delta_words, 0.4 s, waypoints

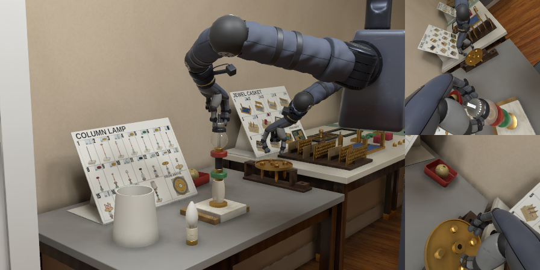R 276 428 1951, 0 100 0, -81 0 59, 43, tips 15 18 125, 24 76 125, 6 76 125, -10 40 66, -21 39 60. L 52 264 1597, 0 100 -1, -51 -1 -86, 36, tips 15 -21 124, 23 -72 125, 7 -72 125, -10 -39 64, -21 -39 58. Base. Camera 560, 0 19 98, 100 0 0

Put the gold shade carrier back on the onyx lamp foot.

R right 0 open 1t500500500i500501500m500500500r500500500l500500500 L right 1 up 1 away 1 ccw 33 close 1t500500500i500500500m500500500r500499501l500500502 B500500500
